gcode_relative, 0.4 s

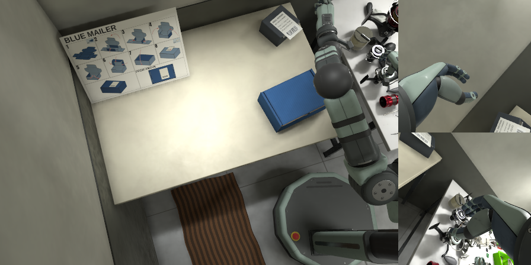R 534 -27 139, 14 0 -99, 99 1 14, 51, tips 13 8 104, 18 71 105, 3 71 106, -11 71 102. L 695 234 275, 74 2 -68, -68 0 -74, 33, tips 13 -17 104, 20 -62 105, 5 -62 105, -8 -34 55. Base. Camera -41 676 1291, 28 0 -96, -3 -100 -1

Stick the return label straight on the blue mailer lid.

T1 G91 G1 X0.0 Y0.0 Z0.0 A0.0 B0.0 C0.0 S51.6
T2 G91 G1 X2.1 Y-0.3 Z-72.1 A-0.1 B-1.6 C15.2 S33.0
